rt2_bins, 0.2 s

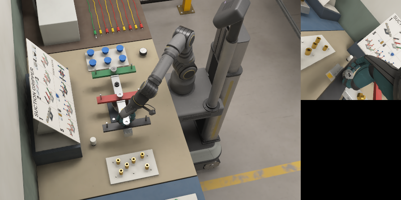R 418 281 940, -2 1 -100, 99 10 -2, 23, tips 13 23 104, 20 58 106, 6 59 105. Base. Camera 602 1211 2491, -17 -54 -82, -97 23 5

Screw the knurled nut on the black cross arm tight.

0 128 128 129 129 127 50 229 128 128 128 128 128 128 128 128 128 128 128 128
